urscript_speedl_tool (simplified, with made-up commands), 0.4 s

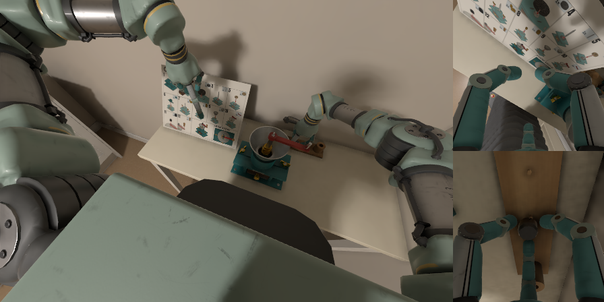R 345 609 431, 0 100 0, 81 0 58, 36, tips 0 -26 147, 23 13 147, -23 13 146. L -116 339 455, 6 95 31, 65 -28 70, 78, tips 0 19 146, 17 -10 147, -90 -52 134. Base. Camera 638, 0 85 53, 100 0 0

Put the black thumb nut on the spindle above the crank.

right: speedl(in_tool([0.000, 0.000, 0.000, 0.00, 0.00, 0.00]), a=5)
right: rq_move(240)
right: set_thumb([0.000, 0.026, 0.000])
right: set_index([-0.025, -0.015, 0.000])
right: set_middle([0.029, -0.016, 0.001])
left: speedl(in_tool([0.000, 0.000, 0.000, 0.00, 0.00, 0.00]), a=5)
left: rq_move(114)
left: set_thumb([0.000, 0.000, 0.000])
left: set_index([0.000, 0.000, 0.000])
left: set_middle([0.000, 0.000, 0.000])
set_base([0.000, 0.000, 0.000])
